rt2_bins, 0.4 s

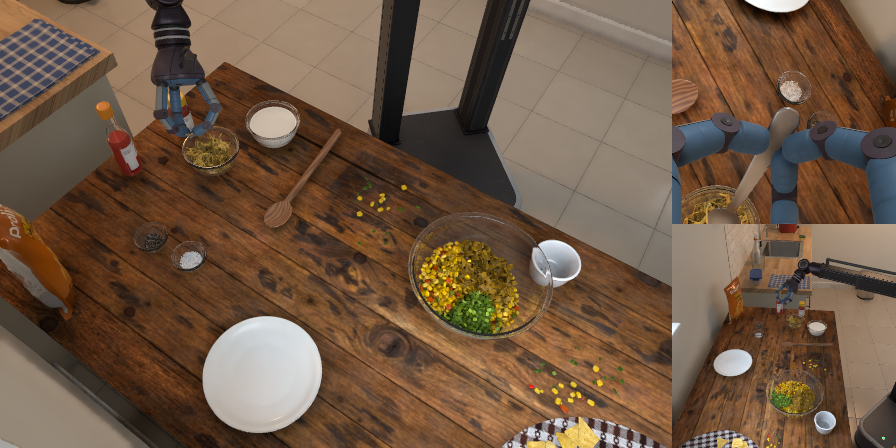R 506 -774 203, 72 -3 -70, -13 -99 -9, 6, tips 0 -19 133, 6 4 132, -6 4 132. Camera 1195 -646 916, -54 11 -83, 19 98 1

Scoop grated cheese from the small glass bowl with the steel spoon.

0 126 127 131 128 124 126 255 128 128 128 128 128 128 128 128 128
